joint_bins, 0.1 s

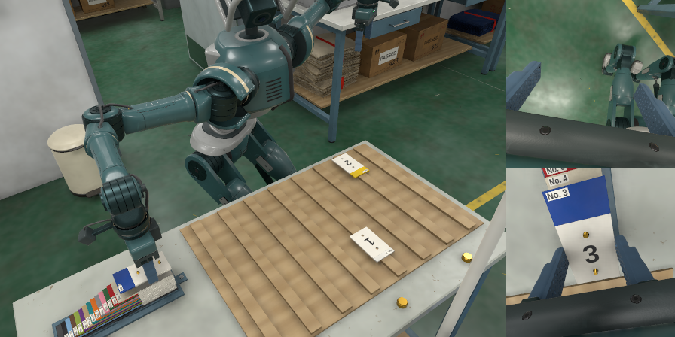R joints 78 124 -76 90 -84 94 -94, 131 -680 892, -1 -1 -100, -87 50 0, 55. L joints 171 83 -133 125 -61 115 -135, 273 359 1014, 1 1 -100, 1 -100 -1, 110. Torso joints 262. Base. Camera 609 -1002 1570, -40 66 -63, 88 48 -6

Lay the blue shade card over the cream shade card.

128 128 125 129 128 125 128 104 128 128 128 128 128 128 128 255 128 128 128 128
